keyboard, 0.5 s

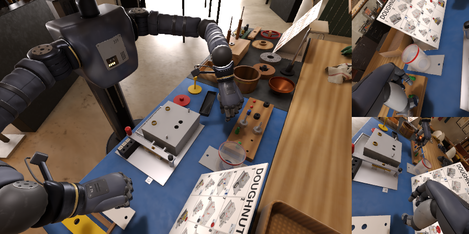R -174 458 133, 0 100 0, 84 0 54, 18, tips 15 24 124, 15 70 125, 6 44 74, -10 40 66, -21 38 59. L 168 491 436, 10 99 1, -19 1 98, 16, tips 15 -25 124, 15 -68 125, 7 -44 74, -10 -40 66, -22 -39 60. Base. Camera 625, -4 75 66, 100 5 0

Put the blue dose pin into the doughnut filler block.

L> d98 f13 w63 k1 j4
